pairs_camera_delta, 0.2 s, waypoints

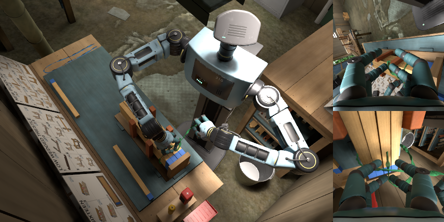R 22 167 1285, 36 44 82, 77 -64 1, 27, tips 18 -22 132, 19 21 131, -19 9 127, -19 -8 127. L 144 66 1281, -36 -21 91, 21 93 30, 26, tips 19 21 131, 19 -21 131, -19 -8 128, -19 9 128. Base. Camera 1414, 5 -49 -87

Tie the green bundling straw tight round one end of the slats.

R: position x=+1 y=-3 z=+10 rotation rx=-19.5 ry=+1.3 rz=+2.5 grip=+1 thumb thumb_x=+0 thumb_y=+0 thumb_z=+0 index index_x=+0 index_y=+0 index_z=+0 middle middle_x=+0 middle_y=-5 middle_z=-2 ring ring_x=+0 ring_y=+6 ring_z=-3 | L: position x=+0 y=+1 z=-6 rotation rx=+0.0 ry=+0.2 rz=+0.1 grip=-1 thumb thumb_x=+0 thumb_y=+0 thumb_z=+0 index index_x=+0 index_y=+0 index_z=+0 middle middle_x=+0 middle_y=+13 middle_z=-7 ring ring_x=+0 ring_y=-13 ring_z=-7
